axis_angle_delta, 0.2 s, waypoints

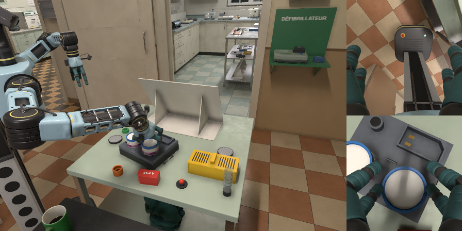R 444 -445 108, 41 40 -82, 70 -72 0, 57, tips 18 -37 131, 19 37 131, -19 40 131, -19 -39 131. L 332 107 248, 0 0 -100, 0 -100 0, 112, tips 19 66 131, 19 -66 131, -19 -66 131, -19 66 131. Base. Camera 91 -1162 632, 49 73 -47, 82 -58 -5

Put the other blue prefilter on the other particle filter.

right position: 0.0 -0.1 -0.3; rotation: 0.75 0.62 -0.23 0.1; gripper: 5.8; thumb: 0.0 -0.1 0.0; index: 0.0 0.0 0.0; middle: 0.0 -2.5 -0.4; ring: 0.0 2.4 -0.4
left position: 0.0 0.0 0.0; rotation: -0.69 -0.70 -0.18 0.1
base: 0.0 0.0 0.0
